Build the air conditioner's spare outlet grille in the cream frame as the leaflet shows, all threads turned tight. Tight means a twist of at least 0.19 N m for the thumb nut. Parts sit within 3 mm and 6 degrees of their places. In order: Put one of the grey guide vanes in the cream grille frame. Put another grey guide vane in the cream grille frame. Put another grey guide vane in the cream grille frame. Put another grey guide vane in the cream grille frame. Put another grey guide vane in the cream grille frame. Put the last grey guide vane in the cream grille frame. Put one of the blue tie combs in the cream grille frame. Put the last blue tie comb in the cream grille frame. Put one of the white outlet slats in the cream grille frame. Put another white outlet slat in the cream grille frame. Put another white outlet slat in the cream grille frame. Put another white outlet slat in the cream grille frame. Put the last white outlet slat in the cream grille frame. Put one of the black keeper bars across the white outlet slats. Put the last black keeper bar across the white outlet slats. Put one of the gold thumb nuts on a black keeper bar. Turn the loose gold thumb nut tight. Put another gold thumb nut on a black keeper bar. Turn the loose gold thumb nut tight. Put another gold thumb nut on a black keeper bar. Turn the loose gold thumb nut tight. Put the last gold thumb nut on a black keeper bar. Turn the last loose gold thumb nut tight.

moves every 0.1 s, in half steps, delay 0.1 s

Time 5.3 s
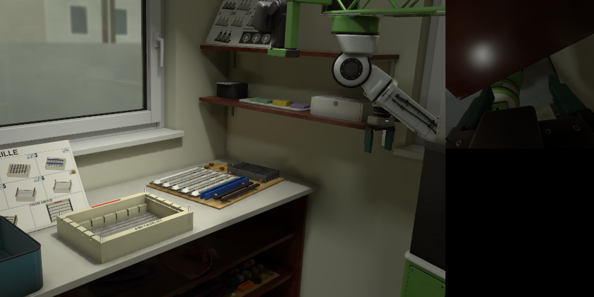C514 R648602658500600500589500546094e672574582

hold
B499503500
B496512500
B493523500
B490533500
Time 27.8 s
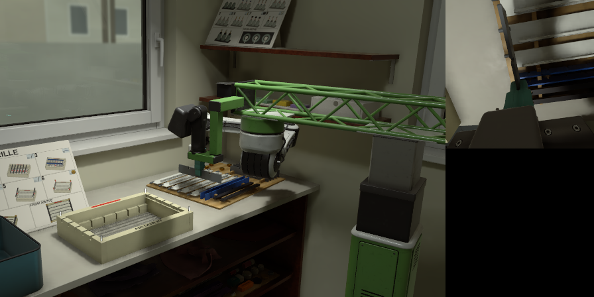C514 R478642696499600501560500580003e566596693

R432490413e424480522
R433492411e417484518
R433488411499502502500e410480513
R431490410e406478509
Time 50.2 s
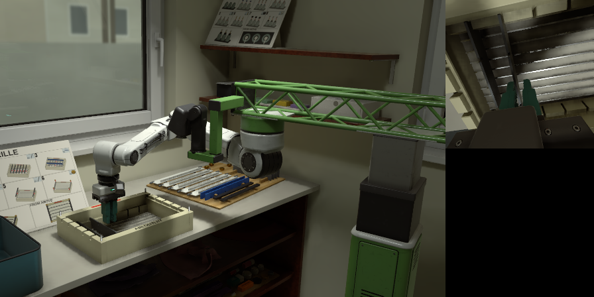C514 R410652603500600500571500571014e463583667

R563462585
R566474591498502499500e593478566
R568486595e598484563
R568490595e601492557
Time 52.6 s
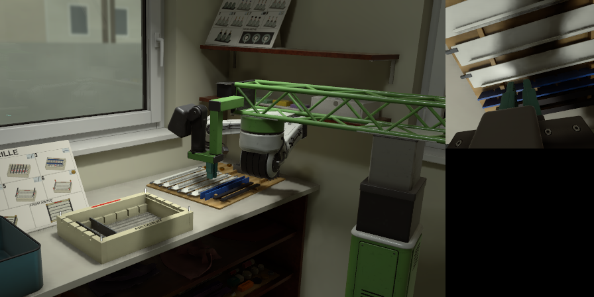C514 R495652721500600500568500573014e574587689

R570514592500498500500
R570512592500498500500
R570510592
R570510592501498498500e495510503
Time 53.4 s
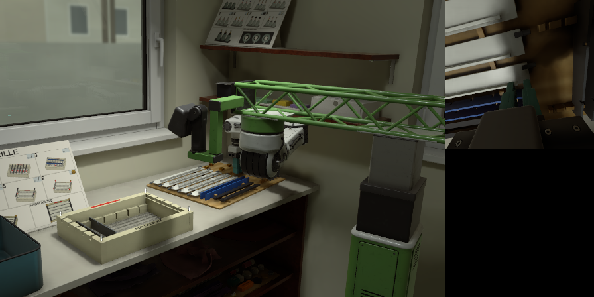C514 R525657759500600500565500576014e575593689

R568494575503496500500e465504518
R560490560
R546488544
R532494530500498500500
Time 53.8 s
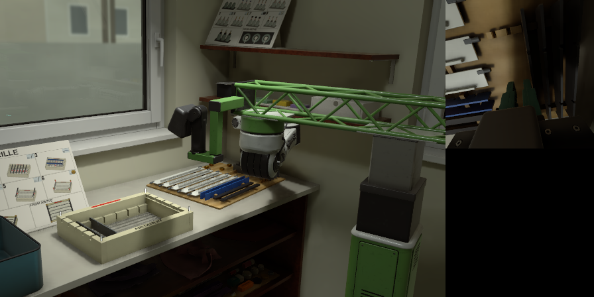C514 R539656774500600500563500577014e568595692

R518498516
hold
hold
hold
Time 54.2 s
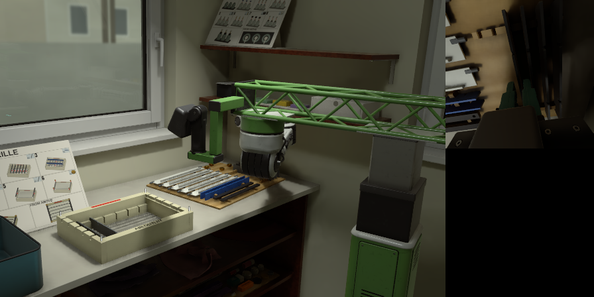C514 R542656777500600500562500578014e564595694

hold
hold
R497500500
hold
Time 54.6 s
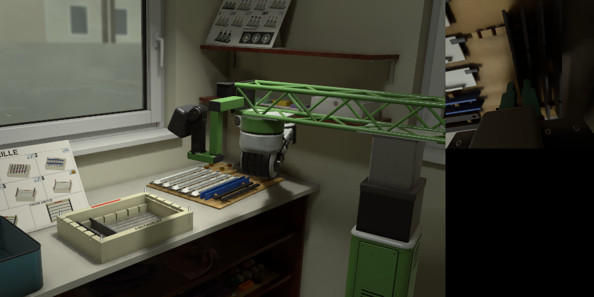C514 R542656777500600500563500578014e564595694

hold
hold
R500510500
R500522500
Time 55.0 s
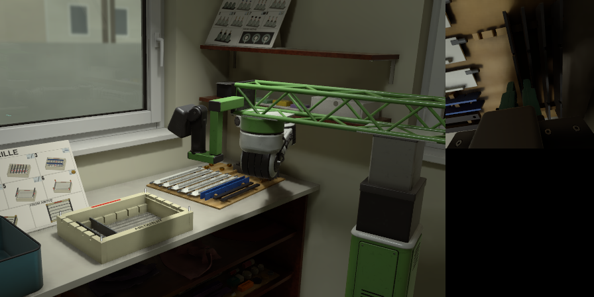C514 R542656777500600500563500578014e564595694

R500530500
R498530499
R500526500
R500520500
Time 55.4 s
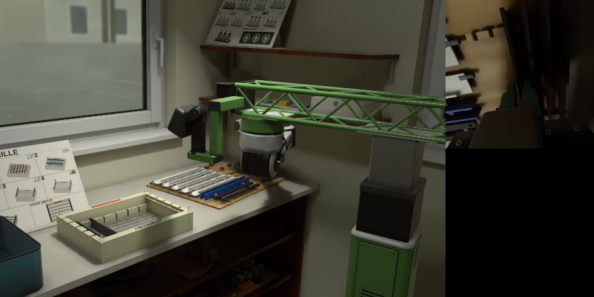C514 R542661777500600500563500578014e564599694

R500512500
hold
R501500498
R501500498500500500486
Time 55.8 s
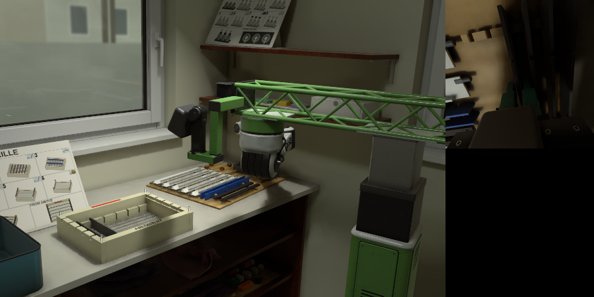C514 R542664777500600500563500578014e564600694

hold
hold
hold
hold
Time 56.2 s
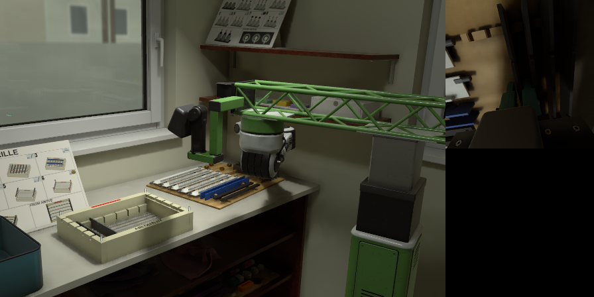C514 R542664777500600500563500578010e564600694

hold
hold
hold
hold
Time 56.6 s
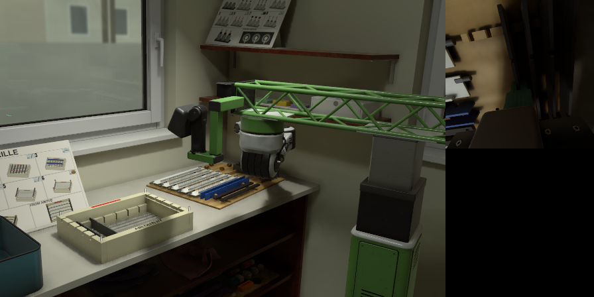C514 R542664777500600500563500578003e564600694

hold
R500488500
R500476500e502482501
R500472500
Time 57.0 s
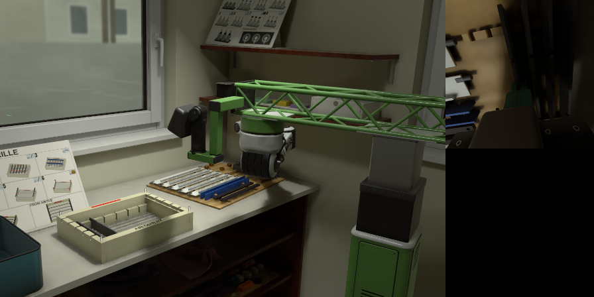C514 R542663777500600500563500578003e564600694

R498478499
R492484491
R485484480500498500500
R475488467
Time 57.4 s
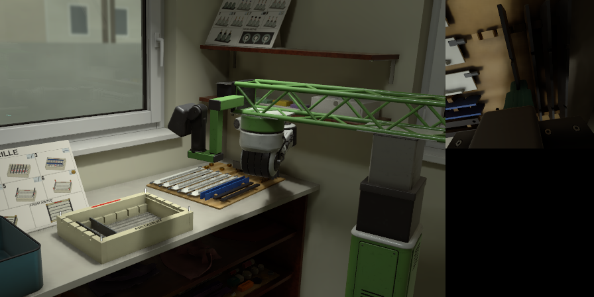C514 R541659776500600500562500578003e565597694

R465488457500498500500e535486485
R460486448500496500500e536480483
R458486444e534484483
R453486440499496502500e528484484
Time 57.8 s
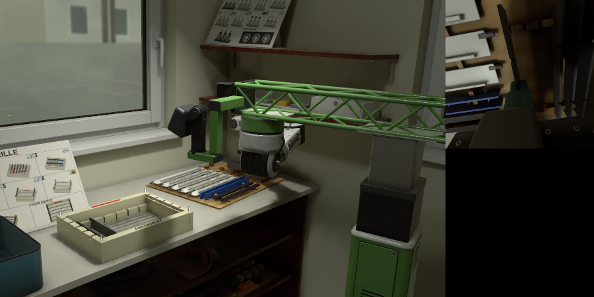C514 R533656766501600501560499580003e572594690

R447488435499496502500
R442486426
R437482419500496500500
R433484414e511480493
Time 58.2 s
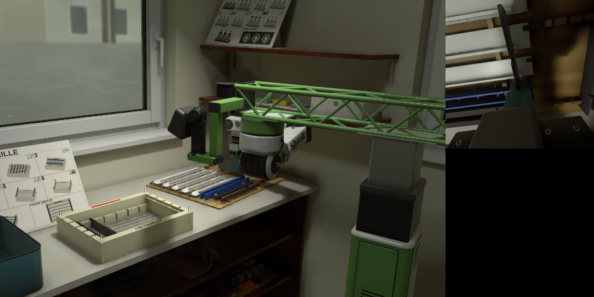C514 R522653752500600501559499581003e578591687

R430482411e502476497
R430482411497498500500e498480499
R430486408e493486502
R430484408e489484504
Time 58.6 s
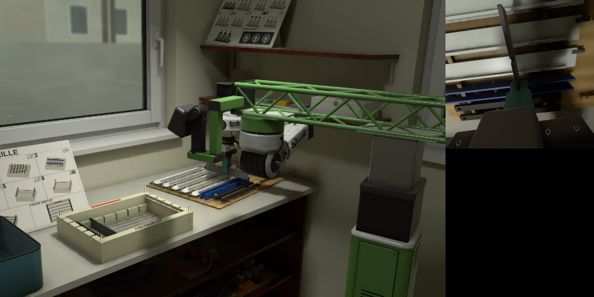C514 R507650733501600500557499582003e579587686

R430484408e481482508
R430484408e473482512
R430484408e465484515
R430484408e458484518
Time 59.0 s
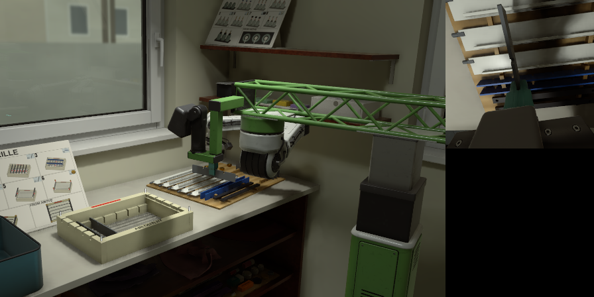C514 R493647714501600500557499582003e575583687

R430484408e452480518
R430484408
R430484408499502502500
R431486410
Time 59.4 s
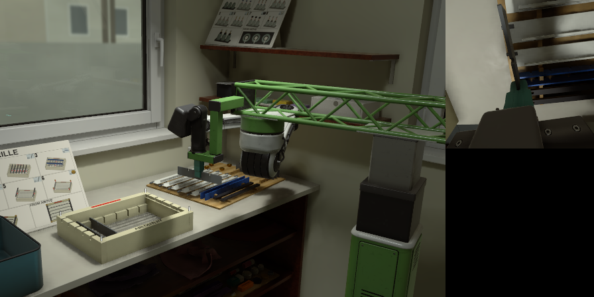C514 R478643694501600500557500582003e565579691

R431486410500502500500e422478518
R431488407e412474514
R431488407e409478512
R431490410e404484508
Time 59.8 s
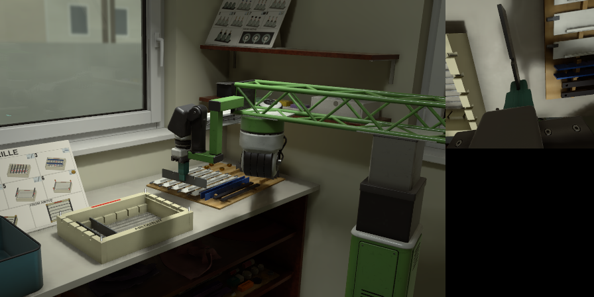C514 R463641675501600500558499581003e549575695

R431490407499502502500e399484502
R431492407e394486495
R431494407e392488488
R431496407e390488481
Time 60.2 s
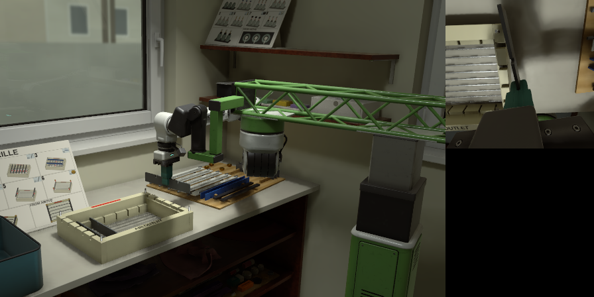C514 R449639655500600500559500581003e527571695

R431498407
R432502408
R432506408500498500500
R434510407e392504455
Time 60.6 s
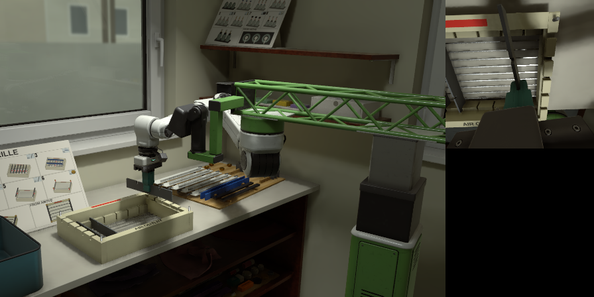C514 R434639635501600500559500581003e503570690

R434516407499498502500e397506449
R437520412499498502500e405510445
R444522420
R459522442500498500500
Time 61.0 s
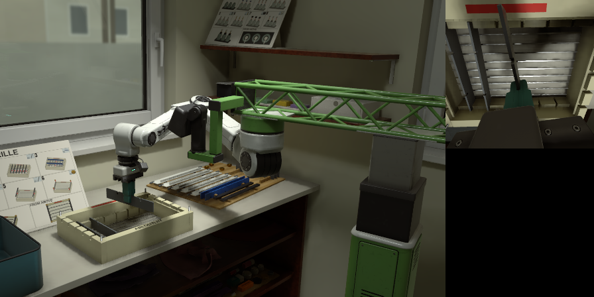C514 R421643616501600500558500582003e481571679

R475520464
R490512484
hold
R500498500
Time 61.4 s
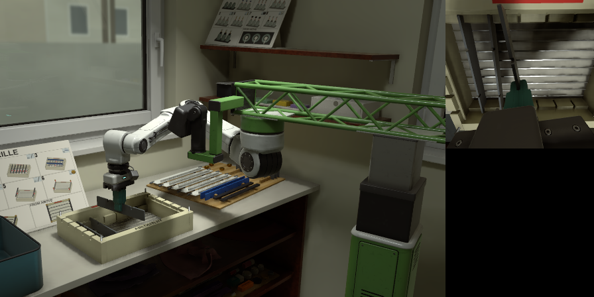C514 R416647609501600500557499582003e472575673

hold
R500500500
R500506500500500503500
R500512500
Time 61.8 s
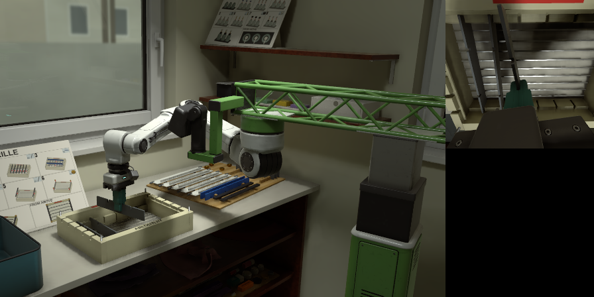C514 R416647609500600500557500582003e472575673

R500518500499502502500
R500520500500504500500
R500518500500508500500
R500512500500510500500
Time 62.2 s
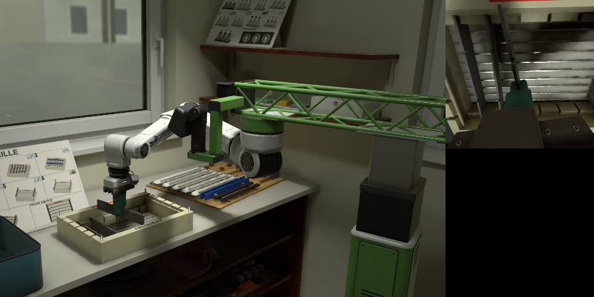C514 R416651609499600500559500581003e471577674

R502510501500510500500
R500510500500510500500
R500510500500510500500
R500510500500510500500
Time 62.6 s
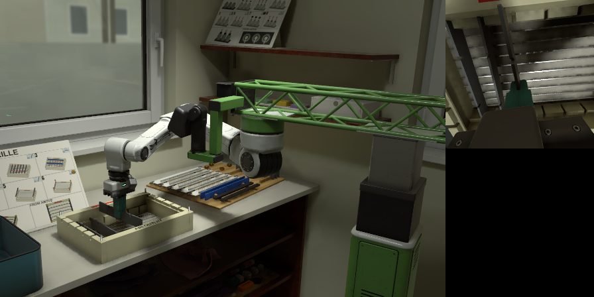C514 R416653609500600500565500576003e471578674

R500510500500510500500
R500512500500510500500e498500499
R500516500500508500500e498500499
R500520500
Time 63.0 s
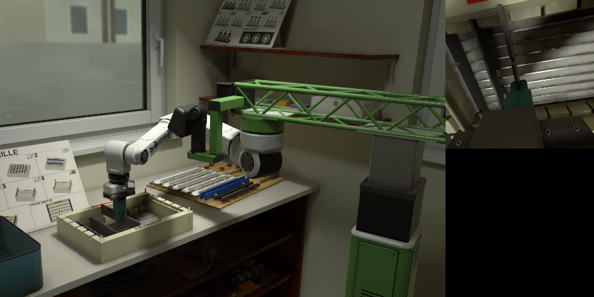C514 R416656609500600500570500571003e471579674

R500524500
R500524500
R500526500
R500524500
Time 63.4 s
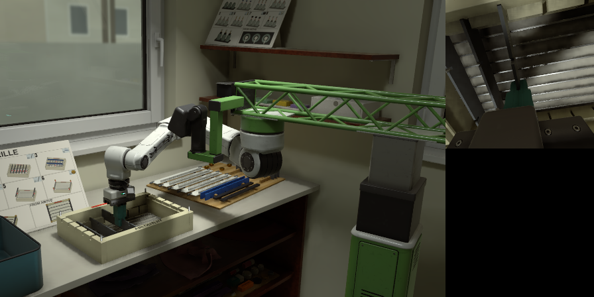C514 R416661609500600500571500571003e470582674

R500520500
R500514500
R500506500
hold
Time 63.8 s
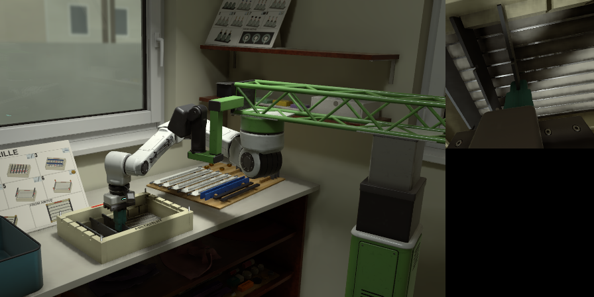C514 R416665609500600500571500571003e469585674

hold
R500500500500500500511
hold
hold
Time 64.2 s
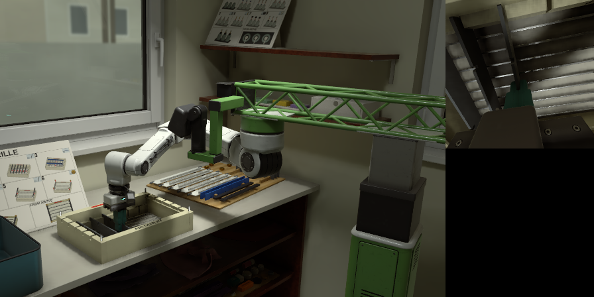C514 R416665609500600500571500571003e469585674

hold
hold
hold
hold
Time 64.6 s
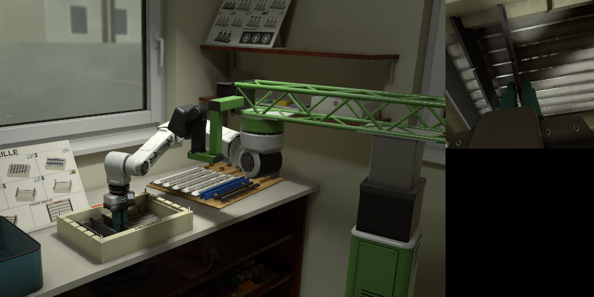C514 R416665609500600500571500571014e469585674

hold
hold
hold
R503500500
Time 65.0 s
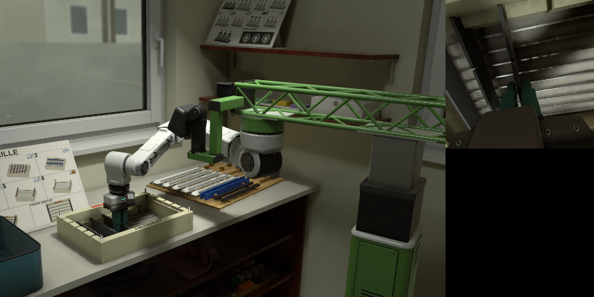C514 R416665609500600500571500571014e469585674

hold
hold
hold
R501490498
